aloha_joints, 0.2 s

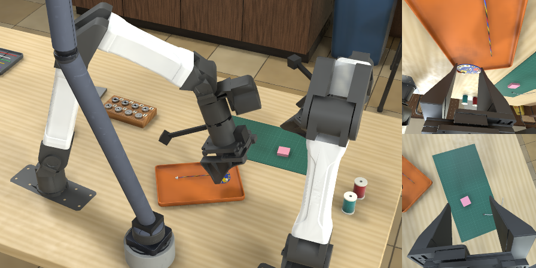R joints 10 12 106 43 58 105, 426 -110 119, 18 57 -80, 98 -5 19, 75. L joints 60 16 104 42 84 -20, 242 -24 45, 6 -33 -94, 99 16 1, 43. Camera -743 -544 1007, 69 40 -61, 50 -87 0
[1.049, 0.273, 1.814, 0.733, 1.461, -0.349, 0.57, 0.168, 0.207, 1.853, 0.749, 1.015, 1.824, 1.00]

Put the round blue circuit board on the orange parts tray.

[1.048, 0.287, 1.813, 0.731, 1.460, -0.356, 0.44, 0.168, 0.207, 1.853, 0.749, 1.015, 1.824, 1.00]
